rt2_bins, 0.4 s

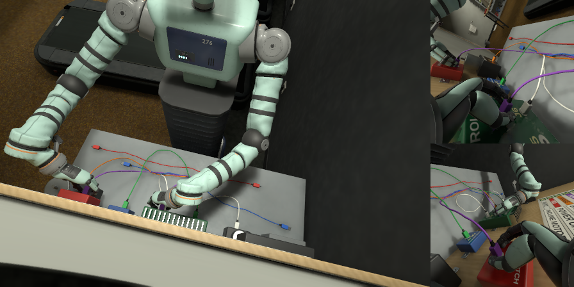R 557 -220 265, 39 0 -92, 0 100 0, 26, tips 14 19 104, 18 57 105, 7 58 105. L 539 -2 157, 30 3 -95, 3 100 4, 27, tips 14 -20 104, 21 -60 105, 6 -59 106. Base. Camera 624 134 960, -42 -1 -91, -21 97 9

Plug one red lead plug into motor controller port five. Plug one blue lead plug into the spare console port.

0 127 128 129 128 128 128 174 128 129 128 129 128 128 127 129 128 127 128 129 128 128 128 174 128 127 128 128 129 128 128 128 128 128 128 128
